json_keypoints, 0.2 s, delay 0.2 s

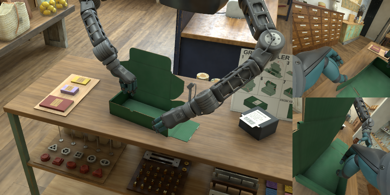R 485 -55 955, -3 3 -100, -6 100 3, 11, tips 15 28 124, 15 66 126, 6 43 74, -10 40 66. L 577 166 945, -25 -64 -73, -95 32 5, 42, tips 15 -19 125, 21 -75 125, 4 -75 125, -12 -76 122. Base. Camera 1488 665 1776, -70 -44 -57, -53 85 1
{"right": {"points": [487.6, -58.3, 1074.5, 485.6, -70.3, 954.1, 483.6, -38.9, 955.1], "thumb": [15.1, 27.9, 124.1], "index": [15.2, 65.9, 125.6], "middle": [5.9, 42.9, 74.1], "ring": [-10.0, 40.4, 65.9]}, "left": {"points": [607.4, 243.1, 1032.0, 547.7, 176.3, 946.5, 606.0, 156.4, 943.6], "thumb": [14.8, -18.6, 124.6], "index": [20.8, -75.3, 125.3], "middle": [4.2, -75.4, 125.1], "ring": [-12.5, -76.1, 121.8]}, "base": [0.0, 0.0, 0.000]}

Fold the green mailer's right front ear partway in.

{"right": {"points": [487.6, -58.3, 1074.1, 485.5, -70.2, 953.7, 483.5, -39.0, 954.8], "thumb": [15.3, 27.9, 124.1], "index": [15.0, 65.7, 125.5], "middle": [5.7, 43.1, 74.4], "ring": [-10.0, 40.4, 66.0]}, "left": {"points": [629.1, 265.9, 1015.5, 576.3, 181.2, 942.0, 636.9, 173.8, 933.0], "thumb": [15.1, -19.0, 124.5], "index": [20.7, -75.5, 125.3], "middle": [3.3, -75.1, 125.2], "ring": [-12.5, -75.9, 121.8]}, "base": [0.1, 0.0, 0.000]}
